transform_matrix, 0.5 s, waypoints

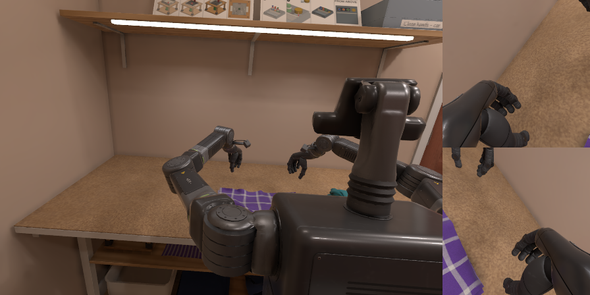R 674 -92 97, 5 2 -100, 87 50 5, 39, tips 15 20 124, 21 74 125, 4 74 125, -13 75 122, -27 77 110. L 721 190 87, 6 -3 -100, -90 44 -7, 39, tips 14 -19 125, 21 -74 126, 4 -74 125, -13 -75 122, -28 -77 110. Base. Camera -267 241 510, 95 2 -31, 4 -100 6
right matrix: -0.497 0.866 0.046 0.674 0.868 0.497 0.022 -0.092 -0.004 0.051 -0.999 0.097; gripper: 0.039; thumb: 0.015 0.020 0.124; index: 0.021 0.074 0.125; middle: 0.004 0.074 0.125; ring: -0.013 0.075 0.122; little: -0.027 0.077 0.110
left matrix: -0.436 -0.897 0.065 0.721 -0.900 0.436 -0.027 0.190 -0.004 -0.070 -0.998 0.087; gripper: 0.039; thumb: 0.014 -0.019 0.125; index: 0.021 -0.074 0.126; middle: 0.004 -0.074 0.125; ring: -0.013 -0.075 0.122; little: -0.028 -0.077 0.110
base: 0.000 0.000 0.000

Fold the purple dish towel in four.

right matrix: -0.805 0.593 0.000 0.539 0.593 0.805 -0.001 0.045 -0.001 -0.001 -1.000 0.107; gripper: 0.041; thumb: 0.015 0.019 0.124; index: 0.021 0.075 0.125; middle: 0.004 0.075 0.125; little: -0.027 0.076 0.109
left matrix: -0.799 -0.601 0.031 0.673 -0.602 0.797 -0.042 0.224 0.000 -0.052 -0.999 0.087; gripper: 0.041; thumb: 0.015 -0.020 0.125; index: 0.021 -0.075 0.126; middle: 0.004 -0.075 0.125; little: -0.028 -0.078 0.109
